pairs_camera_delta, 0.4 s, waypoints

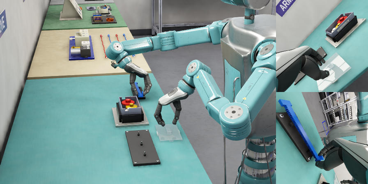R 12 3 2052, 7 99 -14, 99 -6 12, 17, tips 15 31 124, 21 62 126, 4 63 125. L 114 110 1719, 1 94 34, 100 -4 9, 28, tips 15 -25 125, 21 -68 125, 4 -69 125. Base. Camera 738, -1 -94 -34

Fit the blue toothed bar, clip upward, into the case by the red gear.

R: position x=-3 y=-58 z=-24 rotation rx=+0.1 ry=+4.5 rz=+1.6 grip=-15 thumb thumb_x=+2 thumb_y=+21 thumb_z=-7 index index_x=+0 index_y=-14 index_z=-5 middle middle_x=+0 middle_y=-6 middle_z=-2 | L: position x=+0 y=+0 z=+0 grip=+1 thumb thumb_x=+0 thumb_y=+0 thumb_z=+0 index index_x=+0 index_y=+0 index_z=+0 middle middle_x=+0 middle_y=+0 middle_z=+0 | base forward=+0 left=+0 turn_left=+0.0
